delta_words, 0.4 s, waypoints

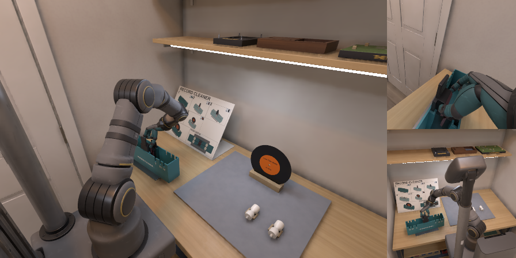R -208 499 754, -32 89 -33, -75 -3 66, 18, tips 14 18 104, 13 60 105, 5 37 53. Base. Camera 627, 0 49 87, 100 0 0

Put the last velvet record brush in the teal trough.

R left 1 down 13 near 1 tipaway 12 tipright 11 close 14t501512498i501488497m500500500 B500500500
